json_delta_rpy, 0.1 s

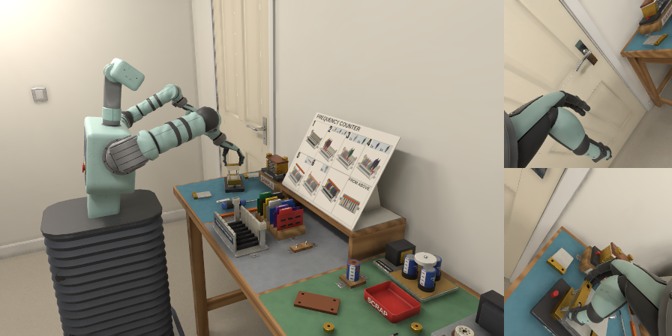R 552 82 95, -1 -2 -100, 95 -31 0, 51, tips 13 8 105, 18 71 105, 3 71 105. L 504 527 193, 0 0 -100, -99 16 0, 66, tips 13 0 105, 18 -79 105, 3 -79 105. Base. Camera -32 -1484 658, 38 87 -33, 91 -41 -2

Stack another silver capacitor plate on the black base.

{"right": {"position": {"x": -0.4, "y": -0.1, "z": -7.5}, "grip": 0.45}}
